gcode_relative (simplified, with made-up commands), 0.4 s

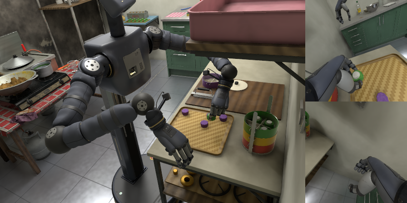R 539 -295 245, 0 0 -100, 100 0 0, 47, tips 15 16 124, 21 78 125, 4 79 125, -12 79 122, -28 81 109. L 482 85 139, -25 -13 -96, -31 95 -4, 19, tips 15 -23 124, 15 -69 125, 7 -44 68, -10 -41 61, -21 -40 55. Base. Camera 858 -731 833, -56 62 -55, 79 60 -14

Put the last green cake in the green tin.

T1 G91 G1 X0.0 Y0.0 Z0.0 A0.0 B0.0 C0.0 S47.7
T2 G91 G1 X80.9 Y32.7 Z26.6 A0.4 B-0.1 C14.6 S3.7
